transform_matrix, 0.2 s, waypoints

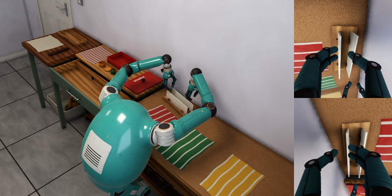R 630 -47 937, 19 9 -98, -95 25 -17, 25, tips 0 -22 145, 12 21 147, -12 21 147. L 611 146 933, 13 -17 -98, 96 -22 16, 24, tips 0 21 145, 12 -20 147, -12 -20 146. Base. Camera -734 -821 2082, 59 53 -61, 69 -72 5
right matrix: -0.227 -0.955 0.194 0.630 -0.965 0.247 0.091 -0.047 -0.135 -0.166 -0.977 0.937; gripper: 0.025; thumb: 0.000 -0.022 0.145; index: 0.012 0.021 0.147; middle: -0.012 0.021 0.147
left matrix: 0.238 0.963 0.125 0.611 0.961 -0.215 -0.175 0.146 -0.141 0.162 -0.977 0.933; gripper: 0.024; thumb: 0.000 0.021 0.145; index: 0.012 -0.020 0.147; middle: -0.012 -0.020 0.146
base: 0.000 0.000 0.000

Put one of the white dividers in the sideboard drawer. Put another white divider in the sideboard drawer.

right matrix: -0.221 -0.960 0.169 0.630 -0.966 0.240 0.098 -0.042 -0.135 -0.142 -0.981 0.930; gripper: 0.026
left matrix: 0.235 0.967 0.102 0.610 0.962 -0.216 -0.169 0.141 -0.142 0.138 -0.980 0.927; gripper: 0.025; thumb: 0.000 0.022 0.145; index: 0.012 -0.021 0.146
